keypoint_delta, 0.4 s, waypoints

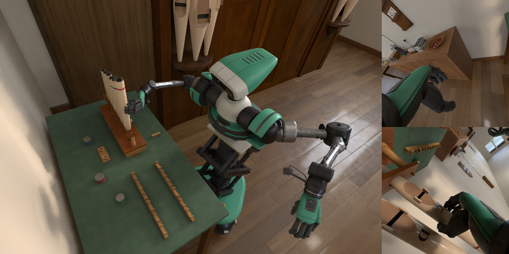R -304 789 914, -83 -4 -55, 55 6 -83, 36, tips 16 21 124, 21 72 125, 5 72 125, -13 72 122, -28 68 109. L 431 811 338, -1 100 1, 33 0 94, 62, tips 15 -9 125, 21 -85 126, 4 -86 125, -12 -86 122, -26 -84 111. Base. Camera 1093, 4 70 71, 100 -6 0

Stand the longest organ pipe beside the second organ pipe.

R500503500509501488493499512t498516496i500491499m500495499r500496499l500500500 L500500501501500498500499499t500501500i500501500m500500500r500500500l499496498 B500500500
